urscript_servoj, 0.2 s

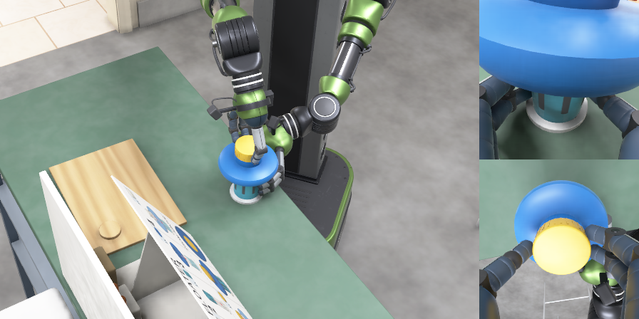R joints -28 28 78 10 -67 164, 617 83 1041, 0 0 -100, -73 -68 0, 53, tips 0 -34 145, 12 34 146, -12 37 147. L joints -5 -2 71 97 -45 -12, 606 84 932, 96 -17 -24, -17 -98 0, 52, tips 0 35 145, 12 -34 147, -12 -34 147. Torso joints 782. Base. Camera 1685 398 2145, -67 -21 -72, -32 95 3
servoj([-0.4888, 0.4807, 1.3643, 0.1752, -1.1681, 2.8674]) # right
rq_move(148) # right
set_thumb([0.000, -0.034, 0.145]) # right
set_index([0.012, 0.034, 0.146]) # right
set_middle([-0.012, 0.037, 0.147]) # right
servoj([-0.0898, -0.0431, 1.2313, 1.6955, -0.7884, -0.2057]) # left
rq_move(149) # left
set_thumb([0.000, 0.035, 0.145]) # left
set_index([0.012, -0.034, 0.147]) # left
set_middle([-0.012, -0.034, 0.147]) # left
set_torso([0.782])
set_base([0.000, 0.000, 0.0000])

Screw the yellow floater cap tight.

servoj([-0.4962, 0.4769, 1.4069, 0.1802, -1.2038, 2.8072]) # right
rq_move(135) # right
set_thumb([0.000, -0.038, 0.145]) # right
set_index([0.012, 0.038, 0.146]) # right
set_middle([-0.012, 0.041, 0.147]) # right
servoj([-0.0926, -0.0507, 1.2490, 1.6890, -0.7803, -0.1907]) # left
rq_move(139) # left
set_thumb([0.000, 0.038, 0.145]) # left
set_index([0.012, -0.037, 0.146]) # left
set_middle([-0.012, -0.037, 0.146]) # left
set_base([0.000, 0.000, 0.0002])
